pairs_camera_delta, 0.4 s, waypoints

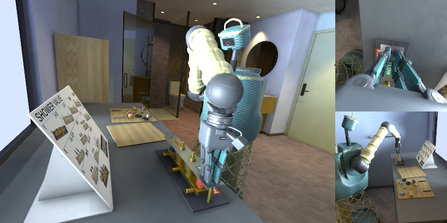R 120 172 465, -8 96 26, -97 -2 -22, 14. Base. Camera 364, 9 -96 -25

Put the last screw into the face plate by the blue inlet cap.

position x=-1 y=-36 z=-2 rotation rx=+0.4 ry=-4.0 rz=-1.1 | base forward=+0 left=+0 turn_left=+0.0
